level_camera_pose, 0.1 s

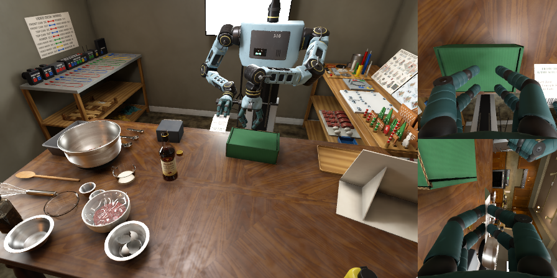R 59 543 999, -25 26 -93, -7 -97 -25, 0, tips 19 -5 131, 19 6 129, -19 5 129, -19 -6 131. L 179 513 874, 1 100 -1, -96 1 28, 24, tips 19 20 131, 19 -20 131, -19 -20 131, -19 20 131. Base. Camera 1581, -1 56 83, 100 1 0
R515636500475526407493403475000t500500500i500500500m500500500r500500500 L545628468501600499404501528024t500500500i500500500m500500500r500500500 B500500500

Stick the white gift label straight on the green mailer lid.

R533636493475526407493403475000t500512494i500491496m500491496r500517491 L545628469501600499404501528024
